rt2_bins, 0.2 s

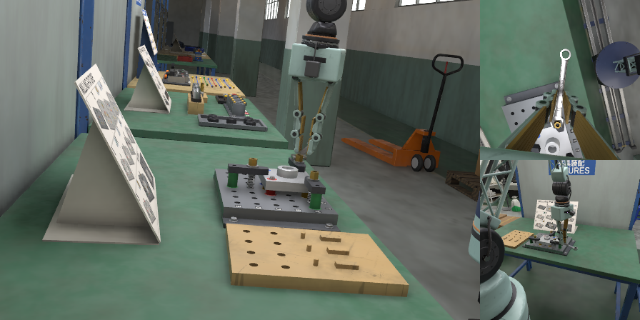R 622 -44 103, 2 -1 -100, -92 40 -2, 18. Camera 944 1317 351, -12 -97 -22, -99 10 10

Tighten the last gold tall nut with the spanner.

0 126 129 128 129 129 119 255
